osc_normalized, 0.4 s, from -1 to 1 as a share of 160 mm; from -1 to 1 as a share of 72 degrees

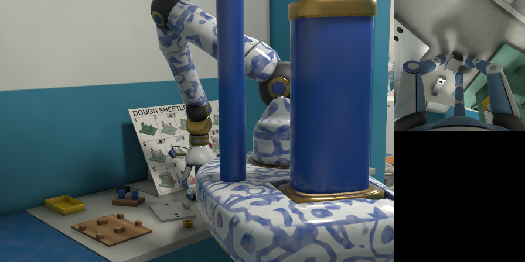R 390 136 22, 0 1 -100, 45 -90 -1, 37, tips 0 -38 147, 18 10 146, -18 10 147. Base. Camera -886 366 407, 97 -17 -15, -18 -98 -3

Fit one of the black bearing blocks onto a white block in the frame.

[0.001, -0.001, -0.003, 0.000, 0.000, 0.000, 0.64, 0.000, 0.048, 0.014, -0.030, -0.011, 0.007, 0.027, -0.014, 0.006, 0.000, 0.000, 0.000]
